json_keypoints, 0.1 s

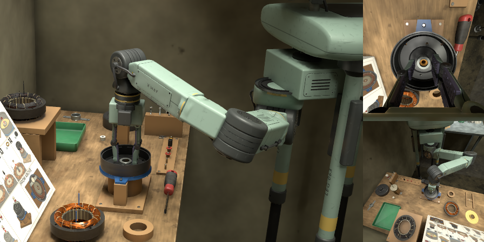R 623 -51 114, 0 0 -100, -92 39 0, 37. Base. Camera 994 1333 768, -33 -87 -36, -94 33 6
{"arm": {"points": [623.4, -50.6, 233.9, 649.7, -61.9, 113.9, 597.1, -39.7, 113.9]}, "base": [0.0, 0.0, 0.000]}

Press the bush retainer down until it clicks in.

{"arm": {"points": [622.8, -51.0, 240.2, 648.9, -62.2, 120.2, 596.3, -39.9, 120.2]}, "base": [0.1, -0.1, 0.000]}
